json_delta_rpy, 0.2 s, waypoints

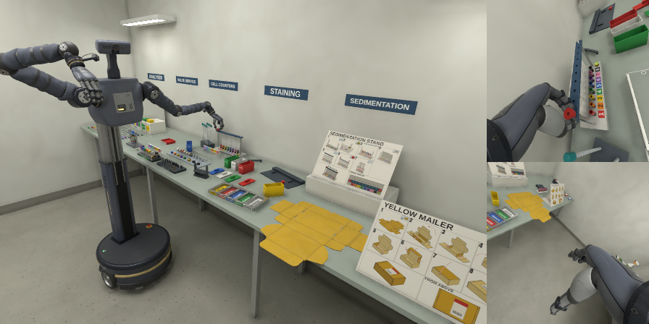R 425 -332 600, 0 0 -100, 100 0 0, 96, tips 15 -12 123, 21 106 124, 4 106 125, -13 107 122, -28 104 102. L 156 829 199, 0 0 -100, -93 -36 0, 17, tips 17 -31 124, 23 -62 125, 6 -63 125, -10 -42 56, -22 -41 51. Base. Camera 1650 -938 777, -53 77 -36, 82 57 2

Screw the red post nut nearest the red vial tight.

{"right": {"position": {"x": 0.2, "y": 0.5, "z": 0.0}, "thumb": {"thumb_x": 0.0, "thumb_y": 0.1, "thumb_z": 0.0}}, "left": {"position": {"x": 0.0, "y": 0.0, "z": -0.2}, "grip": 0.01, "thumb": {"thumb_x": -0.6, "thumb_y": -23.9, "thumb_z": -9.1}, "index": {"index_x": -1.0, "index_y": 9.3, "index_z": -3.4}, "middle": {"middle_x": -0.9, "middle_y": 11.3, "middle_z": -4.8}, "ring": {"ring_x": -0.1, "ring_y": -1.0, "ring_z": -0.5}, "little": {"little_x": 0.6, "little_y": 0.4, "little_z": 0.3}}}
